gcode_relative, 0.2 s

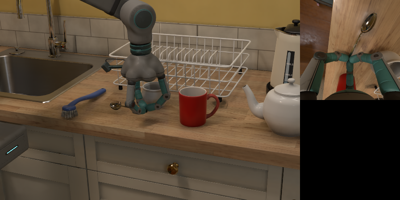R 472 355 937, 2 3 -100, 23 97 3, 4, tips 0 -15 162, 8 4 159, -10 5 159. Camera 1008 -841 1505, -37 85 -38, 92 39 -3

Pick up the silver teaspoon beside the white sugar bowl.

G91 G1 X7.4 Y9.0 Z39.4 A-1.1 B-2.8 C1.3 S0.0
